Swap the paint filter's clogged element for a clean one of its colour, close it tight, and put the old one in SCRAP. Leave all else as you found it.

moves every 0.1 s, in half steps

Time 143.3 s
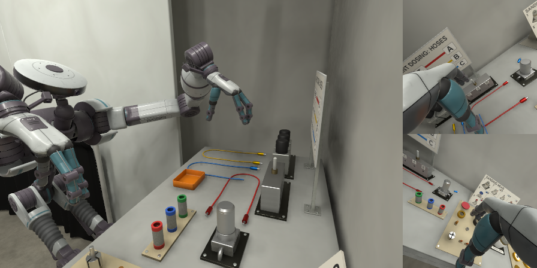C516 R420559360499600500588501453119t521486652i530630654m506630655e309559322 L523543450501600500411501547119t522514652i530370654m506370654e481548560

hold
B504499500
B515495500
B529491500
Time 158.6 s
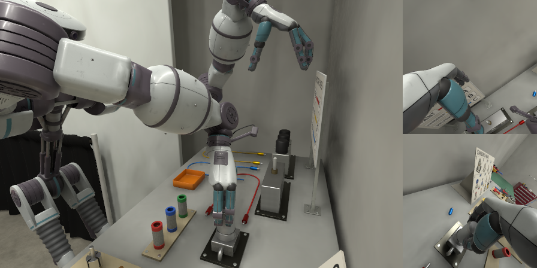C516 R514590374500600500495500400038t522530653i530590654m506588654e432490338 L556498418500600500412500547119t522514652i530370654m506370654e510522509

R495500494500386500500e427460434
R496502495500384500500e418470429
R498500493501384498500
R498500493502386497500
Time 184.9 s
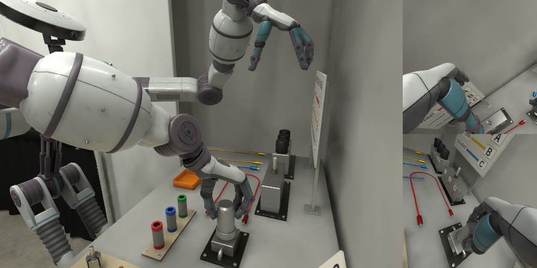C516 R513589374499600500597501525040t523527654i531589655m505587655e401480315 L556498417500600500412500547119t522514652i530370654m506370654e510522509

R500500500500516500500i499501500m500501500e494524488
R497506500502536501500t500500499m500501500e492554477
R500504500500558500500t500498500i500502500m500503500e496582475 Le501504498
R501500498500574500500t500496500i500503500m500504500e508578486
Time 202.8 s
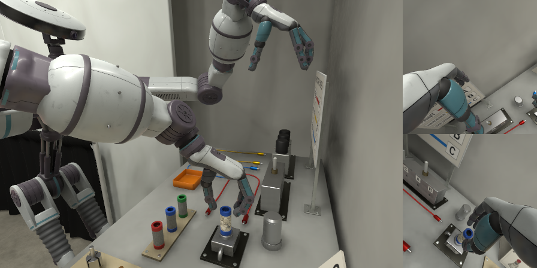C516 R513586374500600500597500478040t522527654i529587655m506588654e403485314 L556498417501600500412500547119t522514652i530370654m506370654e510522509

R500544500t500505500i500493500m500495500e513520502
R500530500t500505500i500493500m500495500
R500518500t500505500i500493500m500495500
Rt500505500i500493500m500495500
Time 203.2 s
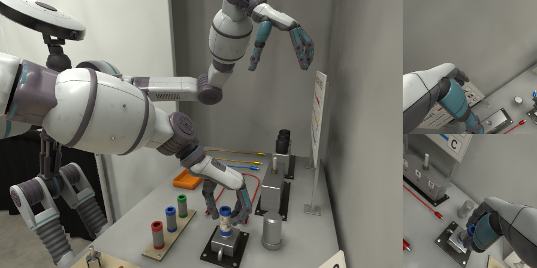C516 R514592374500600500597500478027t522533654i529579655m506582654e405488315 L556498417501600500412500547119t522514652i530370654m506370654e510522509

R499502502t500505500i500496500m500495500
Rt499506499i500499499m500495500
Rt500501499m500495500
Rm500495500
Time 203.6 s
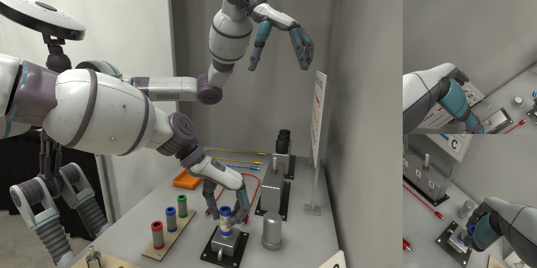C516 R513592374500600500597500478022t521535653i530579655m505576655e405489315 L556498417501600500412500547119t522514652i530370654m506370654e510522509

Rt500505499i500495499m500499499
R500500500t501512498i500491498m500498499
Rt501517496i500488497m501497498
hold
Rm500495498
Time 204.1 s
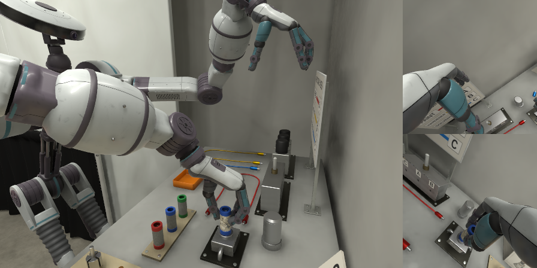C516 R513592374500600500597500478019t522537653i530577655m506576654e405489315 L556498417501600500412500547119t522514652i530370654m506370654e510522509

R500498500i499488496
R500488500
R500472500
R500450500500498500500
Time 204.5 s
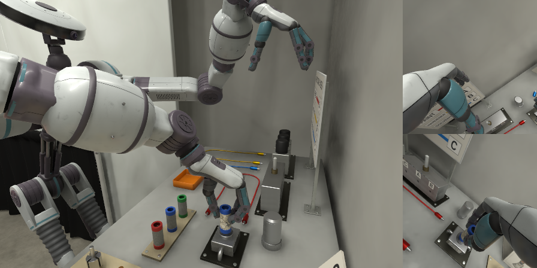C516 R513589374500600500597500478019t522537653i530577655m505575654e404487314 L557498417500600500412500547119t522514652i530370654m506370654e510522509

R498434506500492500500
R491430528500488500500
R483436557500484500500e495454514
R473458587500484503500
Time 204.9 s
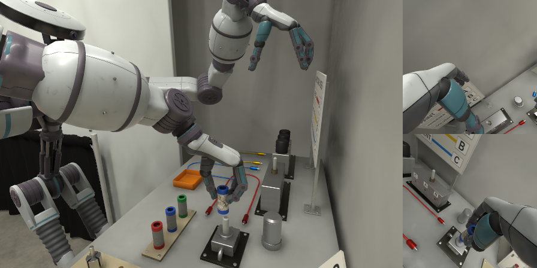C516 R512577379501600500599499485019t522537653i530577655m505575654e401480315 L556498417501600500412500547119t522514652i530370654m506370654e510522509

R470478605500484503500
R467494612500482500500t501517495m501496498
R465500611500482500500i500488496
R465502611500482500500t501518495i500487496m501495498e542490534
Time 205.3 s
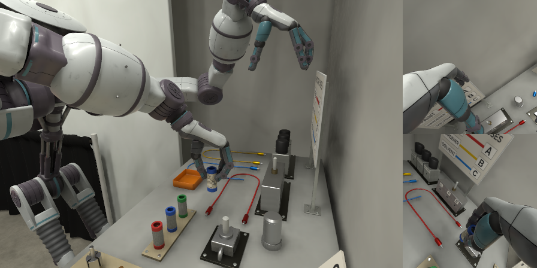C516 R505574401500600500600500497019t522537653i530577655m506576654e407477320 L556498417500600500412500547119t522514652i530370654m506370654e510522509

R467500612502484501500e546488539
R466500614502484501500e548488543
R463504614502484501500e550494544
R467500612500482500500
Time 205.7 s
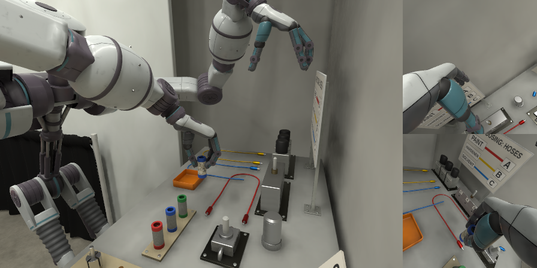C516 R498574423500600500600500508019t521537653i530577655m506576654e416474329 L556498417500600500412500547119t522514652i530370654m506370654e510522509

R465506611500482500500
R467512612500482500500
R466520609502484501500
R469532606502484501500e561518562
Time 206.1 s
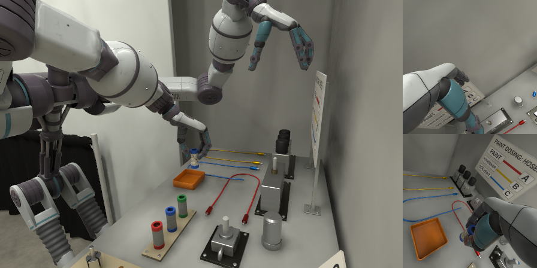C516 R491576445500600500598500520019t521537653i530577655m506576654e428476340 L556498417500600500412500547119t522514652i530370654m506370654e510522509

R470542602502482501500
R472548589500482500500
R477548572500484500500
R484538553501486498500
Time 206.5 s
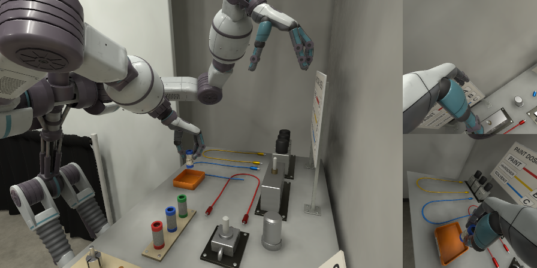C516 R485585463500600499595501531019t521537653i530577655m506576654e439481352 L556498418500600500412500547119t522514652i530370654m506370654e510522510

R488530536503488500500
R493516520
hold
R500500500500500500500
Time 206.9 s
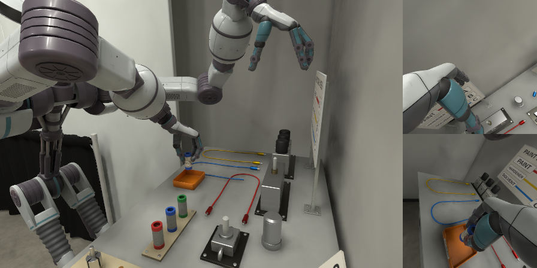C516 R483589469500600500593500536019t521537653i530577655m506576654e442485355 L556498417501600500412500547119t522514652i530370654m506370654e510522509

hold
hold
R502512501
R500528500
R500546500e512534507
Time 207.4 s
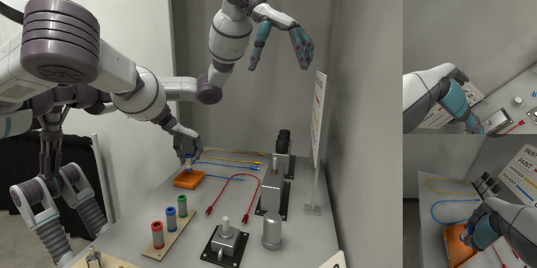C516 R484591469500600500593500536019t521537653i530577655m506576654e442487355 L556498417501600500412500547119t522514652i530370654m506370654e510522510

R500556500e514538508
R500556500
R500544500
R500532500
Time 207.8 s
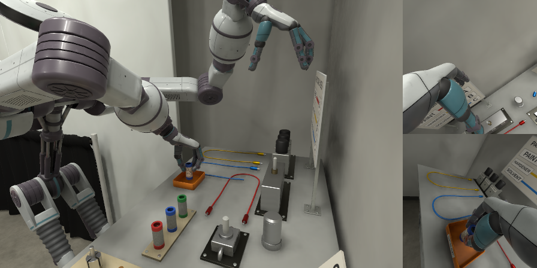C516 R484601469499600500593500536019t521537653i530577655m506576654e445495356 L557498417501600500412500547119t522514652i530370654m506370654e510522509

R500522500
hold
hold
Rt503518495
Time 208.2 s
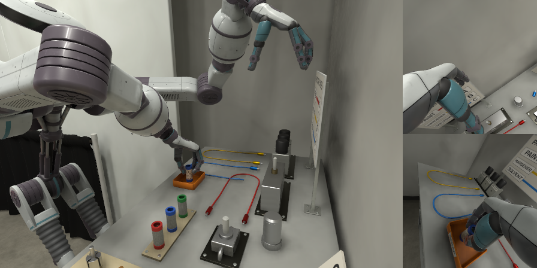C516 R484603469500600500593500536018t521537653i530576655m506576654e445497356 L556498417501600500412500547119t522514652i530370654m506370654e510522509

hold
hold
R500506500500502500500t501509498i499494498m500498499
R500506500500504500500t499500500i500499500m500499500
R500506500t500499500i500501500m500501500
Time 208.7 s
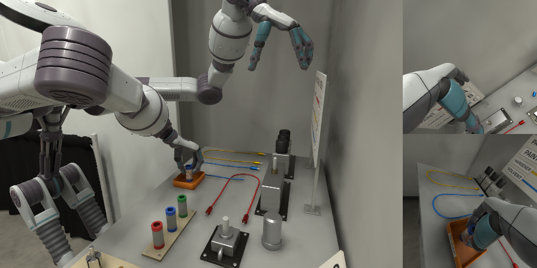C516 R484603469500600500594500535020t521536653i530577655m506576654e445497356 L556498417501600500412500547119t522514652i530370654m506370654e510522509

R500504500
R501500498t501500500i500501500m500501500
R500494500i500501500m500502500
R500486500t500496500i500505500m500506500
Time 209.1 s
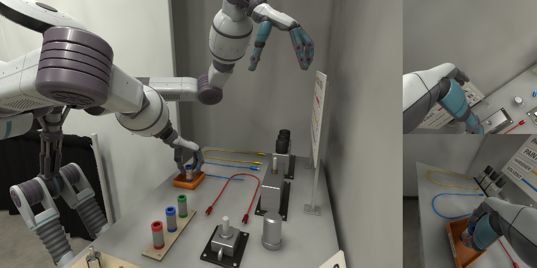C516 R484603468500600500594500534023t522534653i530579655m506578654e445497356 L556498417501600500412500547119t522514652i530370654m506370654e510522509

R500474500500502500500t500491499i500511499m500510500
R500456500500510500500t500490499i500511499m500511500
R500440497500518500500t500490500i500511500m500511500
R498420489500526500500t500490500i500510500m500511500
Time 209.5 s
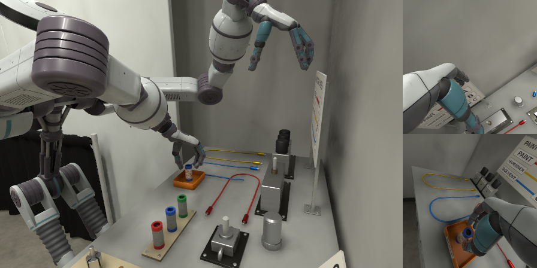C516 R484595468500600500596500529046t521524653i530591654m506590654e444492356 L556498417501600500412500547119t522514652i530370654m506370654e510522509

R496410472499534502500e481432496
R494416448499538502500t500497500e467432481 Le499500502
R491432424498538499500e459446465
R490460403500536500500e450468443
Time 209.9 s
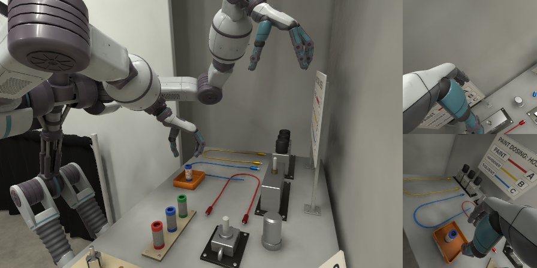C516 R483579459500600500600500504060t521518653i530598654m506598654e438480352 L556498418501600500412500547119t522514652i530370654m506370654e510522509

R491476391499536502500e446474438
R490492386499538502500
R490498388497538500500
R489500390497538500500
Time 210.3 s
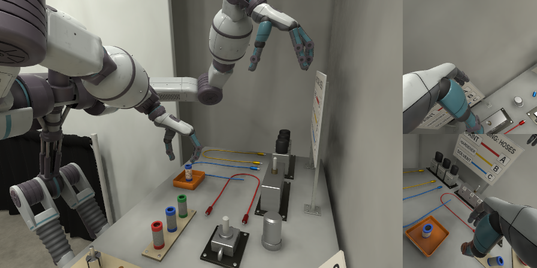C516 R481576437501600501598500479060t521518653i530598654m506598654e428478339 L556498417501600500412500547119t522514652i530370654m506370654e510522509

R489502390499538502500e448498446
R490502388499538502500e445496447
R490504388499538502500e445500450
R489510387497538500500e447504454
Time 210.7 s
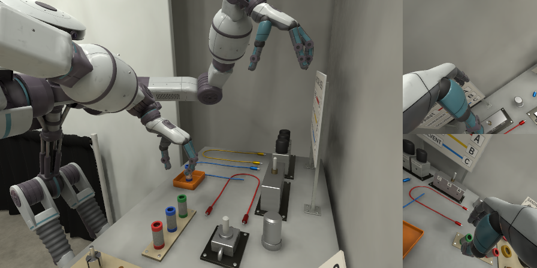C516 R479576415500600501589500455060t521518653i530598654m506598654e417478327 L556498417501600500412500547119t522514652i530370654m506370654e510522509

R491514391497538500500
R490520403497538500500
R492524420499536502500
R495526439499532502500
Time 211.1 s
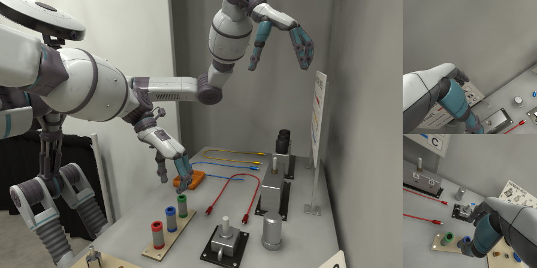C516 R477580396500600501575500433060t521518653i530598654m506598654e408481319 L556498417501600500412500547119t522514652i530370654m506370654e510522509

R496524458499526502500
R498516479
hold
R500500500498500499500
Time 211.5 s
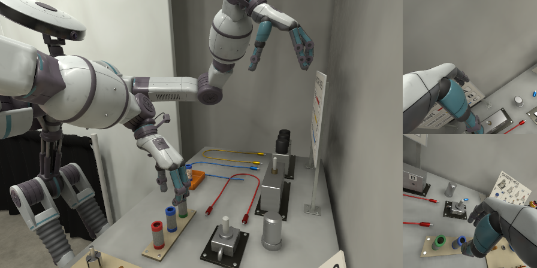C516 R477583390500600501566501425060t521518653i530598654m506598654e407483318 L557498417501600500412500547119t522514652i530370654m506370654e510522509

hold
R500500500
R499506502t500505500i500497500m500497500
R498516503t500506500i500495500m500495500
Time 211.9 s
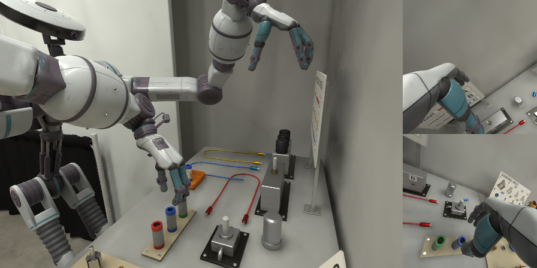C516 R477583390500600500566500425058t521519653i530597654m506597654e407483318 L556498417501600500412500547119t522514652i530370654m506370654e510522509

R494528505e514512508
R491540506t500504500i500496500m500496500e517516507
R491548506t500500501i499500500m500500501
R494554505t500505500i499497500m500499500
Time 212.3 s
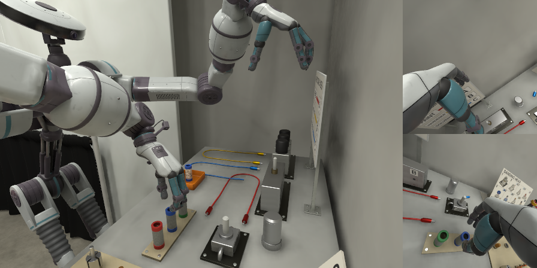C516 R475590391500600500566500425048t521524653i530592654m506592654e410487319 L556498417501600500412500547119t522514652i530370654m506370654e510522509

R499552502t500501500i500498500m500498500
R500546500t500505499i500497500
R500534500t500499500i500499500
R497524500
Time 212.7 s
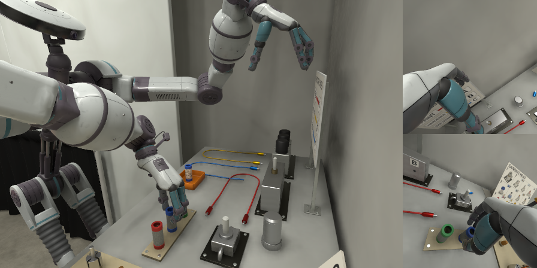C516 R475599392500600500566500425042t522528653i530590654m506590654e413493319 L557498417501600500412500547119t522514652i530370654m506370654e510522509

R500512500
hold
hold
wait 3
R498498499
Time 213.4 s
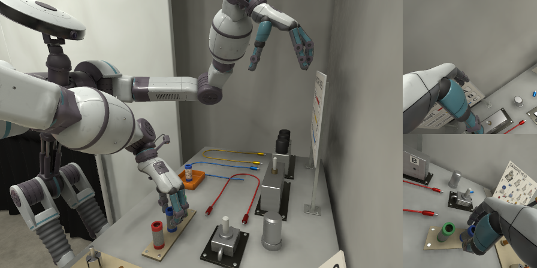C516 R475601392500600500566500425044t521526653i530590654m506590654e413494319 L556498417501600500412500547119t522514652i530370654m506370654e510522509

hold
hold
hold
R500504500t500502500m500498500
R500506500t500505500i500496500m500495500
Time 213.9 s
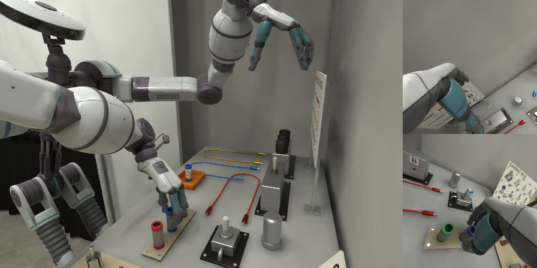C516 R475601391500600500566500425043t521526653i530590654m506590654e413494319 L556498417501600500412500547119t522514652i530370654m506370654e510522509

R500508500m500495500
Rt500504500i500496500m500495500
R500504500t500504500i500496500m500495500
Rt500504500m500495500
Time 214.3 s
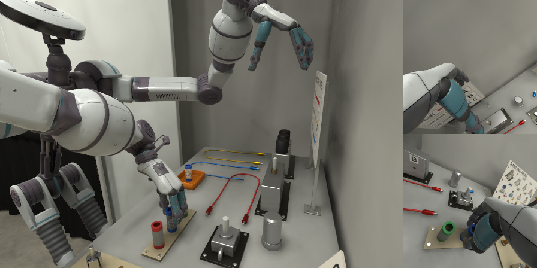C516 R475602391500600500566500425032t522532653i530585654m506583654e414495319 L556498417501600500412500547119t522514652i530370654m506370654e510522509

Rt500504500i500496500m500495500
Rt500504500i500496500m500495500
Rt500504500i500496500m500495500
Rt499500500i500496500m500499500
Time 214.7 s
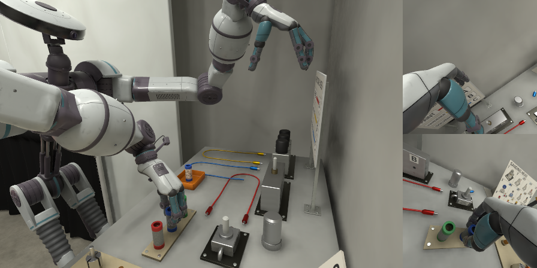C516 R475602392500600500566500425023t522536654i529580654m506578655e414495319 L556498417501600500412500547119t522514652i530370654m506370654e510522509

Ri500496501m500501500
Rt500505499i500499500m500498499
Rt501512497i500496498m500495498
R500500500t501512497
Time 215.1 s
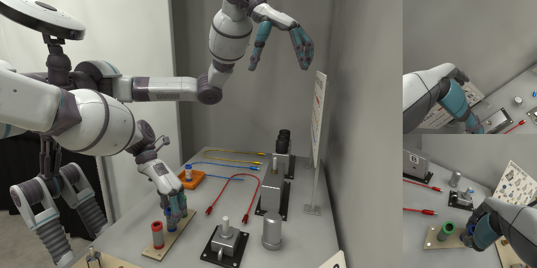C516 R475602392500600500566500425021t522537653i530579655m506577655e414495319 L556498417501600500412500547119t522514652i530370654m506370654e510522509

Rt501512497i500494498
R500492500t501512497m500495498
R500482500
R500464500500498500500
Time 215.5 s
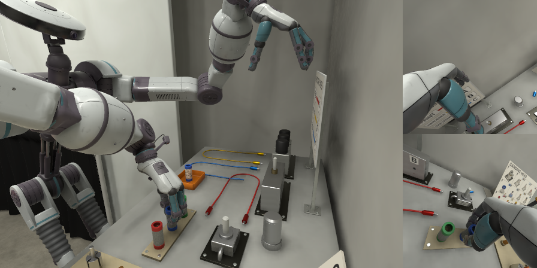C516 R475601391500600500566500425020t522538653i530579654m505577654e413494319 L556498417501600500412500547119t522514652i530370654m506370654e510522509

R500448500500492500500i500493498
R507430498500482500500e466446489
R518416493500476500500e456438490
R539412481500472500500e448438486
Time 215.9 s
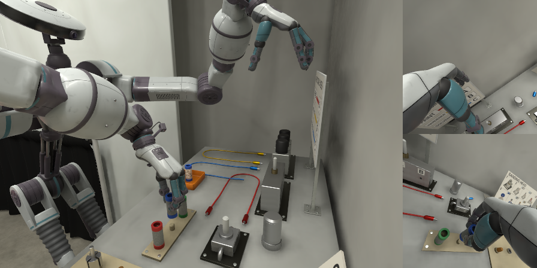C516 R477588391500600500574500432020t522538653i530578654m505577654e407485317 L556497417501600500412500547119t522514652i530370654m506370654e510522509

R560426472500472500500
R581446461500472500500
R591474458500472500500t501514496i499492498m501494498
R596490454500470500500t501516496i499491498m501493498e492504494
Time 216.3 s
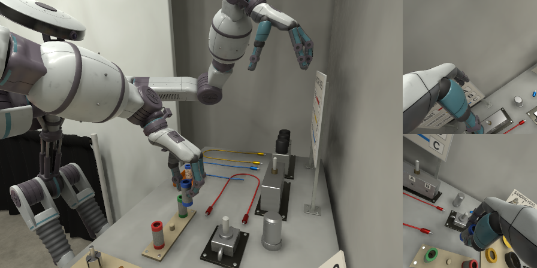C516 R491576385499600499585500448019t522538653i530578654m505577654e400479315 L556498417501600500412500547119t522514652i530370654m506370654e510522509

R595498456501470498500t501516495i500490497
R585500459501472498500i500490497
R571502465501472498500
R555502473501474498500
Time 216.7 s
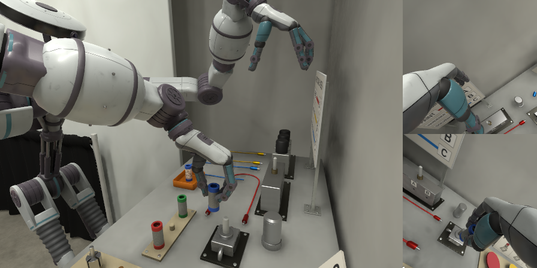C516 R508576377499600499594501466019t522538653i530578654m506577655e401481314 L556498417501600500412500547119t522514652i530370654m506370654e510522509

R537502480502478497500
R524502488501484496500
Re497502498
Rt501514496i499492497
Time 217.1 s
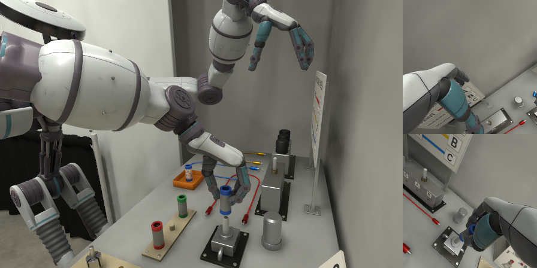C516 R513577374500600499597500478019t522538653i530578654m506577655e401483314 L556498417501600500412500547119t522514652i530370654m506370654e510522509

R499500502t500510498i499494498m500494498
hold
Rt500511497
Rm501495498
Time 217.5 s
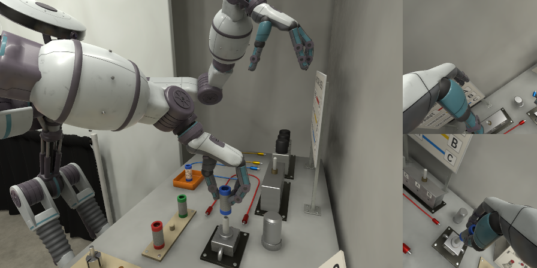C516 R513576374501600500597499477019t522538653i529578654m505577655e400483314 L556498417501600500412500547119t522514652i530370654m506370654e510522509

hold
R499502502
hold
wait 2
R500508500500500503500
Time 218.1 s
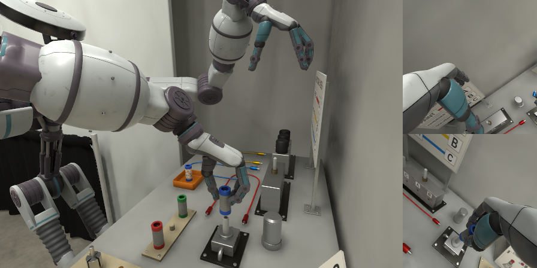C516 R513577374501600500597499477020t522538653i529578654m506577655e400483314 L556498417501600500412500547119t522514652i530370654m506370654e510522509

R500516500
R502528501
R500536500
R500544500
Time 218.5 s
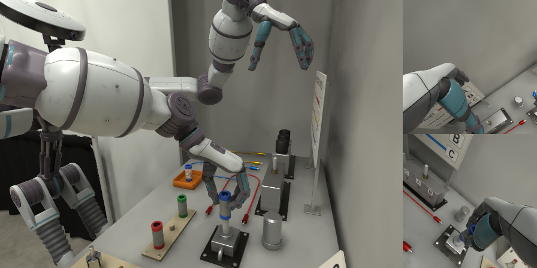C516 R513582375499600500597501477020t522538653i529578654m506577655e402485314 L556498417501600500412500547119t522514652i530370654m506370654e510522509

R500548500
R500546500e508520499
R500538500
R500526500t500512497
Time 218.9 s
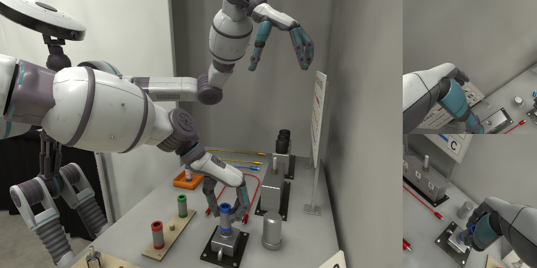C516 R513590374499600500597501477020t522538653i529578654m506577655e404490314 L556498417501600500412500547119t522514652i530370654m506370654e510522509

R499520502t500511497
hold
Rt500512497
Rt500514497i500492498m500494498
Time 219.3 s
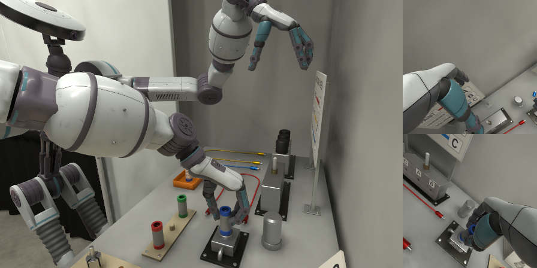C516 R513592375500600500597500477019t522538653i530578654m506577654e405491314 L556498417501600500412500547119t522514652i530370654m506370654e510522509

Rt500516495i500491497
R498504499m501493497
R498504499500502500500t500508498i500495499m501497499
R498502499500504500500t500499500i499500500m500500501
Ri500501500m500501500
R500502500t500499500i500501500
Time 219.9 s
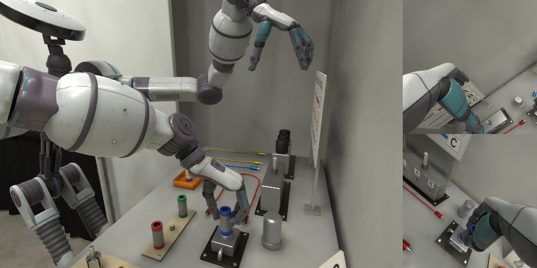C516 R513592374500600500597500476022t522536653i530579654m506578655e405491314 L556498417501600500412500547119t522514652i530370654m506370654e510522509

R500500500t500499500i500501500m500501499
R500496500t500499500i500501500m500501500
R500490500t500495500i500505500m500505500
R500480500t500492500i500510500m500511500
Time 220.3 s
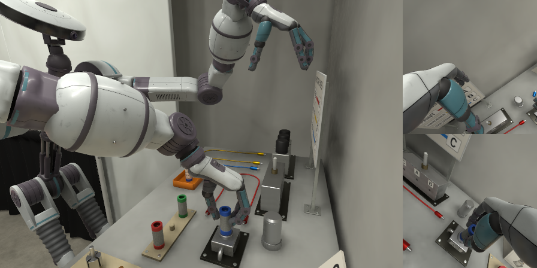C516 R513592374500600500597500476026t522534653i530582654m506580654e405491314 L556498417501600500412500547119t522514652i530370654m506370654e510522509

R500464500500502500500t499490500i500512500m500512500
R500448500500504500500t499490500i500511500m500511500
R519440501500504500500t500489500i500510500m500510500e500464510
R552444501500506500500t500489500i500510500m500510500e525466526
